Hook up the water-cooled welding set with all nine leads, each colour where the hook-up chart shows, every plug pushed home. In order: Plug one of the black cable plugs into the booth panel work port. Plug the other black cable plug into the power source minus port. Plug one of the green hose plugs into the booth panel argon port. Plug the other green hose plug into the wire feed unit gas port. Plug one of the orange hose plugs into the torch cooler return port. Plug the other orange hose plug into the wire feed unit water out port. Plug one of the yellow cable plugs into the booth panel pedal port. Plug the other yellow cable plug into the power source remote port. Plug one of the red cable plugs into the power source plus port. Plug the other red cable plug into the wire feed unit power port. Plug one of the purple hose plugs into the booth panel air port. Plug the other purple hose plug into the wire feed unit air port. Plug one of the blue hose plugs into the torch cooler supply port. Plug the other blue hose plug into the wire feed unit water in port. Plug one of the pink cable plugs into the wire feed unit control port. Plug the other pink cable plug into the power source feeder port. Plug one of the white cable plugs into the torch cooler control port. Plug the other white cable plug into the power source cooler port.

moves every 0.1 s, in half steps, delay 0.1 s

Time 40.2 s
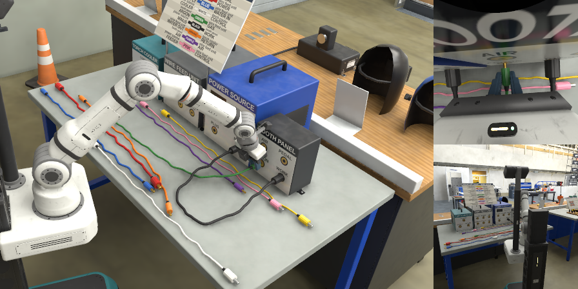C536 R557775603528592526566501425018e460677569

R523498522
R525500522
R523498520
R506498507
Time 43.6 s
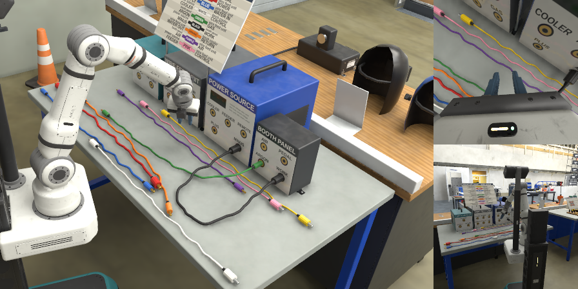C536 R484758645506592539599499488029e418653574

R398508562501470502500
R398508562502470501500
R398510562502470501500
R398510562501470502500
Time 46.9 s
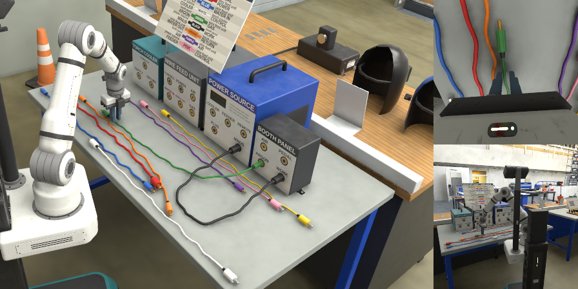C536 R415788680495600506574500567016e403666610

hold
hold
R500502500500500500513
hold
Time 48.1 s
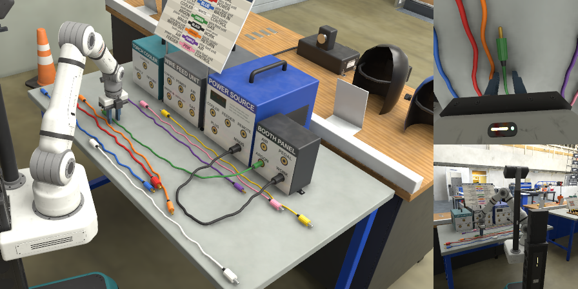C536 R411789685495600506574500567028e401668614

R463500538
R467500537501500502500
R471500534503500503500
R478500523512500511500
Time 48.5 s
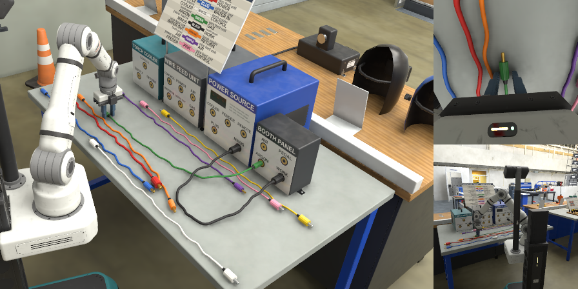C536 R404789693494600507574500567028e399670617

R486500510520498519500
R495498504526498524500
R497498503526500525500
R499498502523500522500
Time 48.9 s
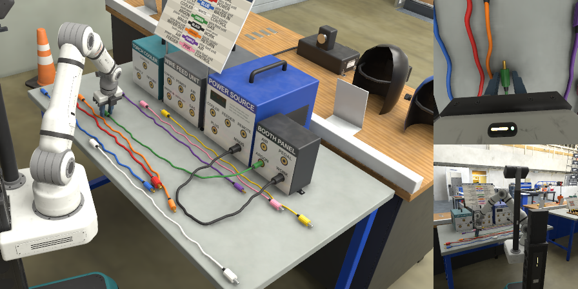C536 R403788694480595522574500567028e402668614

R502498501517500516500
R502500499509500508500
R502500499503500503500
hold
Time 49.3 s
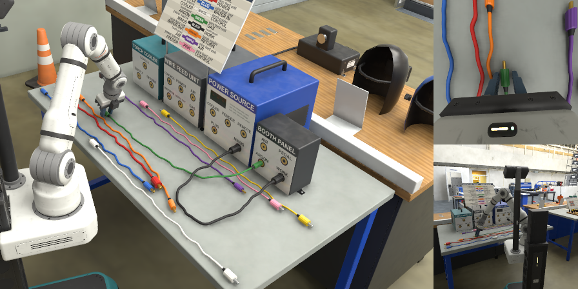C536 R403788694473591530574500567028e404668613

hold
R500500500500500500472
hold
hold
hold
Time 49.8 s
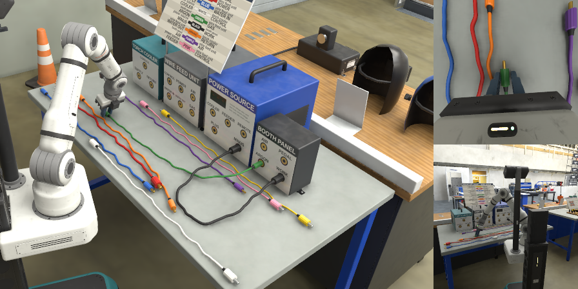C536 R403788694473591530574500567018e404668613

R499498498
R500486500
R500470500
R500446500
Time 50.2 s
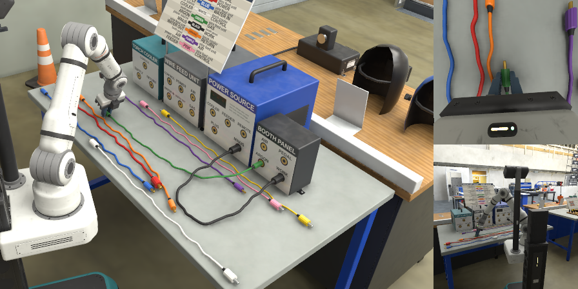C536 R403785694473591530574500568018e404666611

R503430497500502500500
R513428496500508500500
R527440494500516500500
R545464491500526500500
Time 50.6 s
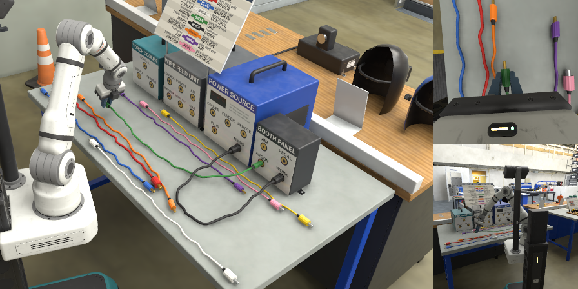C536 R406772693474591532577500563018e403661603

R559482486500534500500
R564492485500540500500
R567494486498540499500
R566494484498540499500
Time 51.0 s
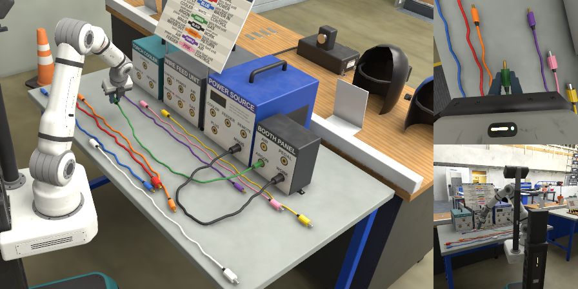C536 R416769691482591537590500544018e405659598

R568494484500540500500
R568494482500542500500
R568496484500540500500
R568496484499540498500
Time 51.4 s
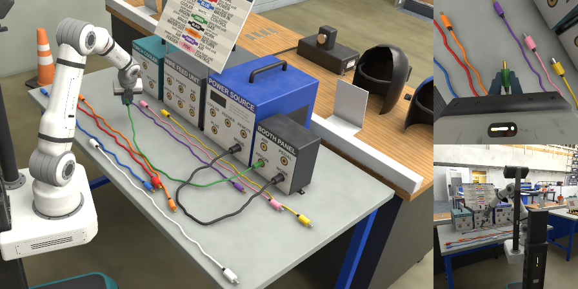C536 R432768687494591540599501514018e407658595

R568494482499540498500
R568492482499542498500
R568494482500540500500
R570496483500540500500
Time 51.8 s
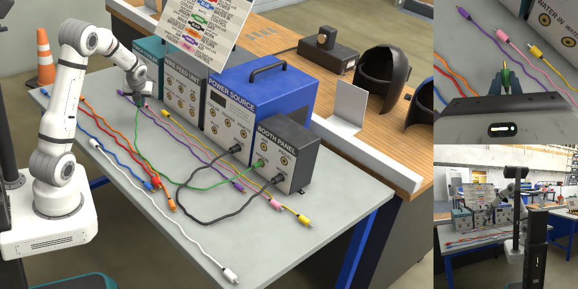C536 R444767684504591540599500489018e410657593

R570496481498540499500
R567494480498542499500
R567494480499542498500
R569494479500540500500
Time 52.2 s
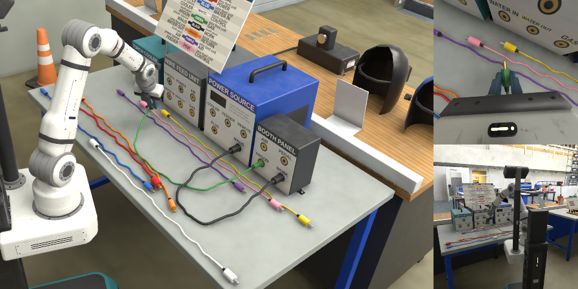C536 R460766679517592536591500458018e412658592

R567494480500540500500
R567494480500542500500
R566496482499540498500
R561504486499534498500
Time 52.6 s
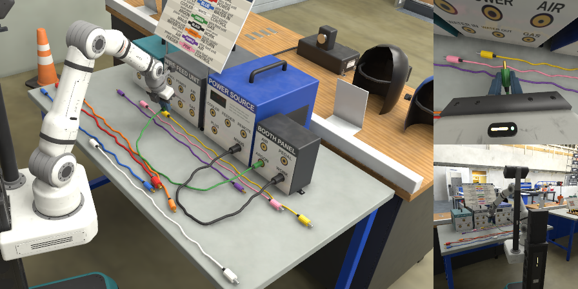C536 R473765675526592530575501434018e416659593

R552516491499528498500
R540534501500518500500
R528546508500508500500
R518542511
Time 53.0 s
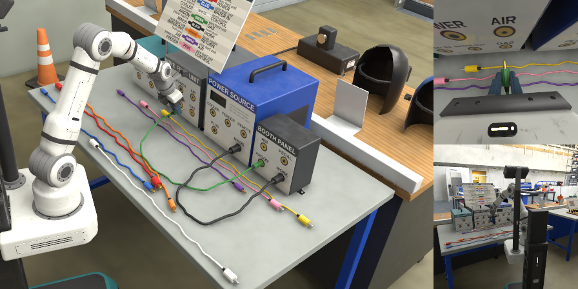C536 R482771675530592526565500424018e421663598

R509528508
R503512503
hold
hold
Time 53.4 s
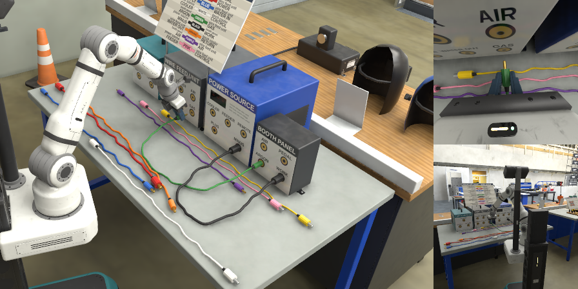C536 R483775676530592526565500424018e423665600

hold
R511498507
R519500515502502499500
R522500516
R517500516
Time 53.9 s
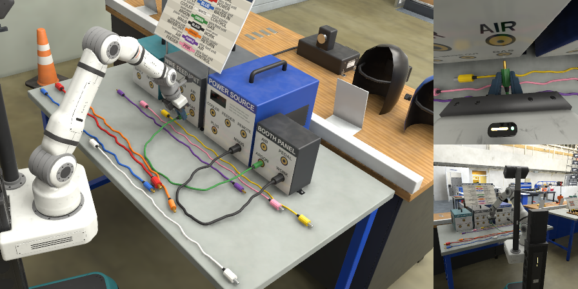C536 R487775679531591527565501424018e425666601

R517498514
R517500514
hold
hold
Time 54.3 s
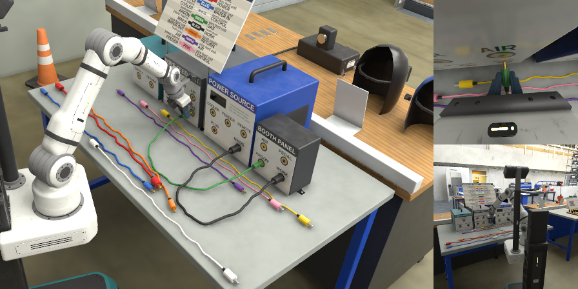C536 R489775681531591527565501424018e426668603

hold
R514500512
R525500522
R528500525500500500500
R525500522
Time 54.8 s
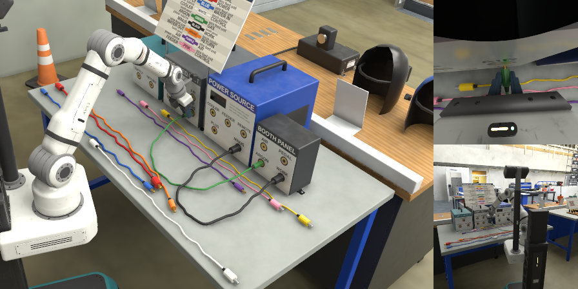C536 R491775683530592526565500424018e428670605

R520500517
R517500516
R509500508
R500500500
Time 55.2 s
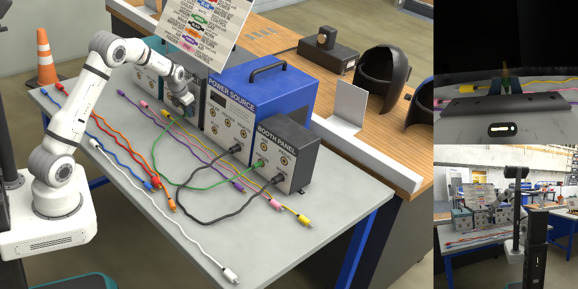C536 R491775683529592525565500424018e428670605

R499500498
hold
hold
R499500498500500500512
hold
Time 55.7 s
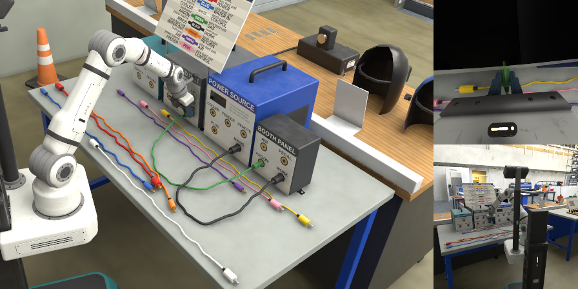C536 R491775683530592527565501424018e428670604

hold
hold
R498498501
R496488499
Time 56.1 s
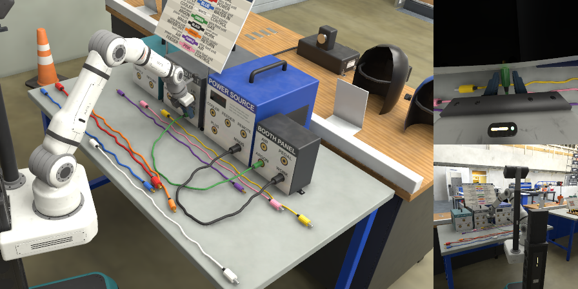C536 R491775682530592527565501424030e428669604

R492472494
R482450489
R471436488500496500500
R452436500500488500500
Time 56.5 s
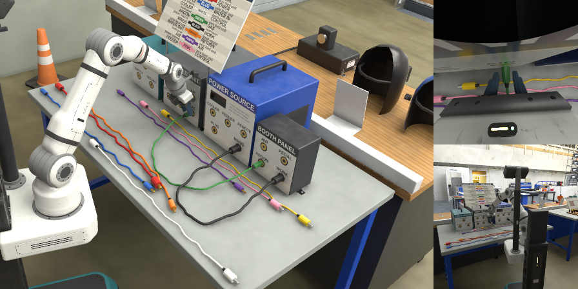C536 R488766681530591527566501425030e424665600

R435448511500480500500
R414464526500470500500
R402472536500464500500
R395480540498460501500
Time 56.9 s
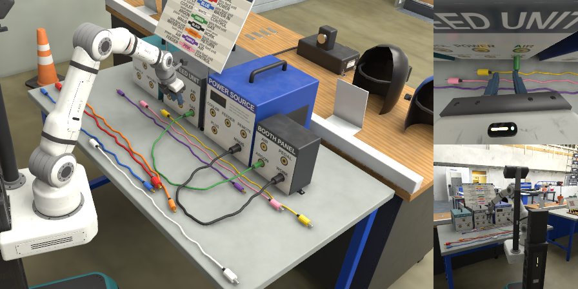C536 R472758685525591532579500438030e415660596

R393484541498460501500
R393494539501460502500
R393502539501460502500
R393510541501460502500
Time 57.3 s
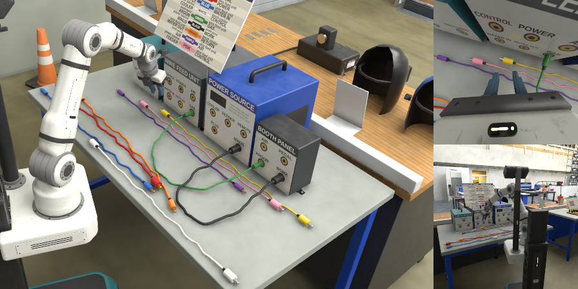C536 R453756692516591537591500459030e409658596

R391512541500460500500
R391514539500460500500
R393514539501460502500
R393514539501460502500
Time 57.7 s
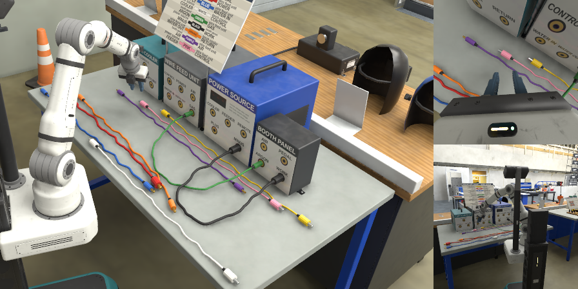C536 R431759700506592540599500486030e403659600

R393512539501460502500
R392514537500460500500
R394518536500460500500
R396526538501460502500
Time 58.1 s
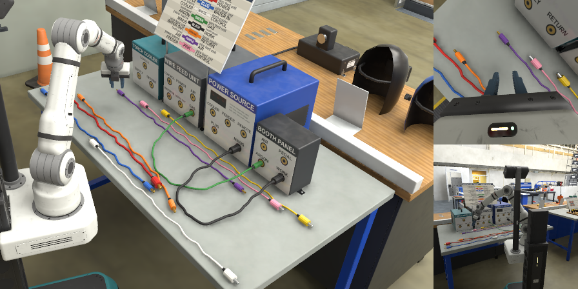C536 R409761708495592540599500514030e398662606

R398534535501460502500
R400538534501460502500
R400540534500460500500
R404540533500462500500
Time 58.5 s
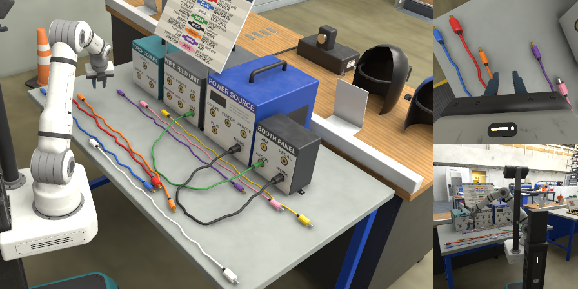C536 R385769716482592536590500545030e393668615

R411538529502466501500
R433528520502474501500
R458518513501482502500
R481508508
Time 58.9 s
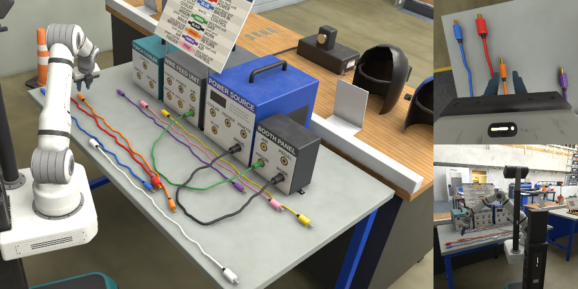C536 R372775721476592532580499560030e388674622

R493502504500496500500
R498500501
hold
R500500500
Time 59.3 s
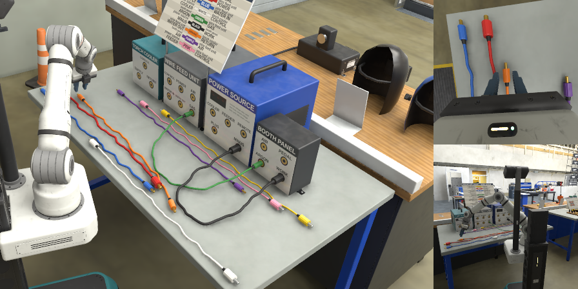C536 R370776721475592531578500563030e388675623

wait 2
R500510500500502500500
R502524499
R502536499501502502500
R502540499501502502500
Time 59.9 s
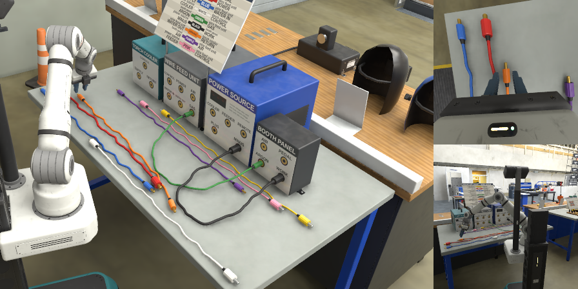C536 R370779721475592532579500562030e388676624

R502536499
R500532500
R501524502
R500516500
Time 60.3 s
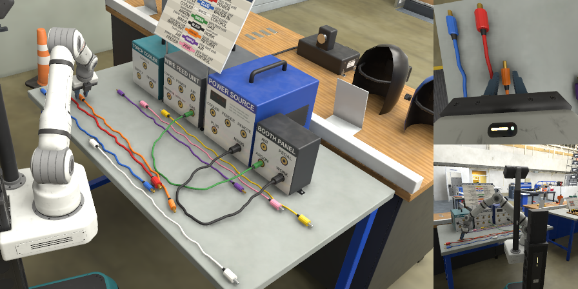C536 R370787722475591532579500561030e388679627

R500508500
hold
hold
R500500500500502500471
hold
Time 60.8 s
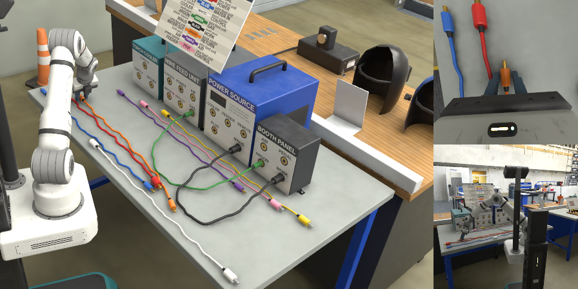C536 R370788722475591532579500561029e388679627

hold
hold
hold
hold
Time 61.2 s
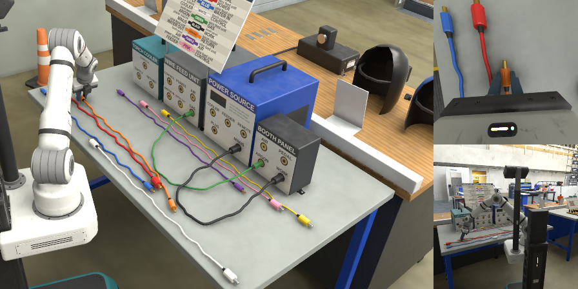C536 R370788721475591532580500561018e388679627

R500498500
R500488500
R500472500
R500446500
R502428499
R510428499499506498500
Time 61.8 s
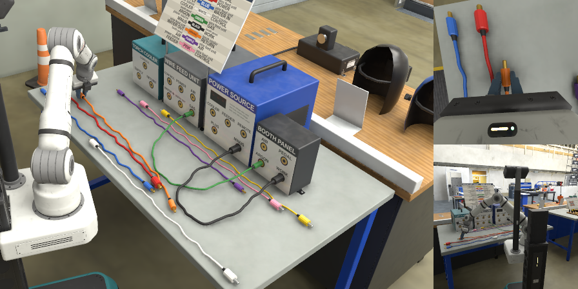C536 R370781722475591533580500561018e388676623

R521440500500514500500
R534462502500524500500
R545478505500532500500
R552490505500536500500
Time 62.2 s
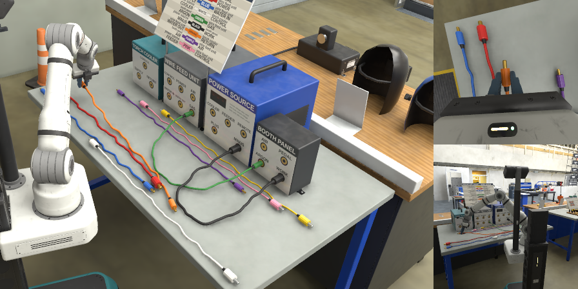C536 R377770722480591536588500548018e389671619

R554494507500538500500
R556494506499540498500
R554494505499540498500
R556494504500540500500
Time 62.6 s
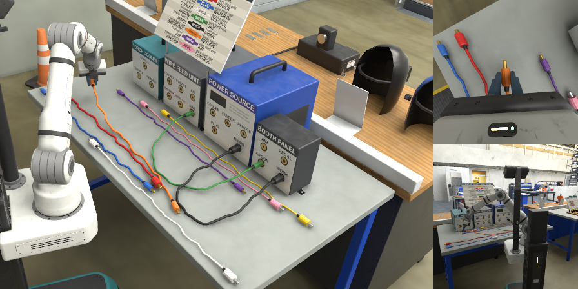C536 R386769723490591539597500526018e391670618

R556494504500540500500
R556494504500538500500
R554494505499538498500
R555494502499540498500
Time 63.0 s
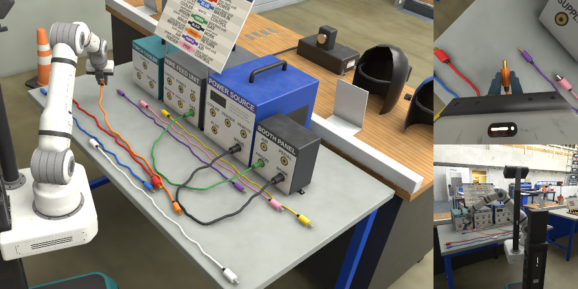C536 R398768724500591541600501498018e394670618

R557494504499540498500
R555494502500540500500
R555494502500538500500
R555494502500538500500
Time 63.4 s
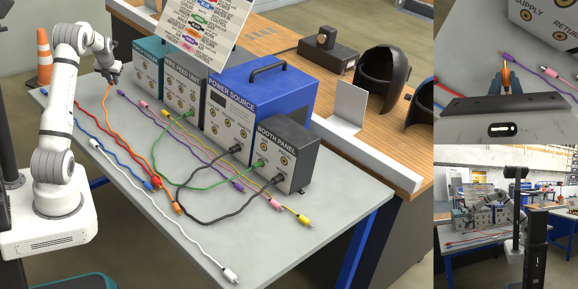C536 R410766724513591538595500468018e396671619

R555494502500540500500
R554494500500540500500
R552492501499538498500
R552494501499538498500
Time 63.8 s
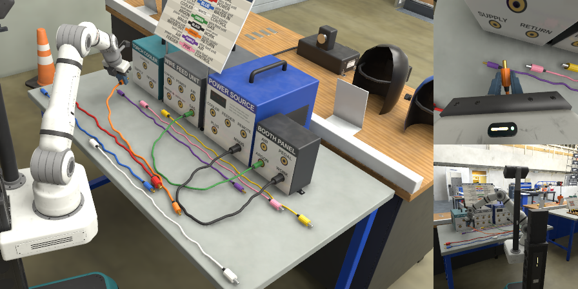C536 R420766725521592534584501446018e398673621

R553496503500538500500
R549506504502534499500
R542518506500526500500
R533534511500514500500
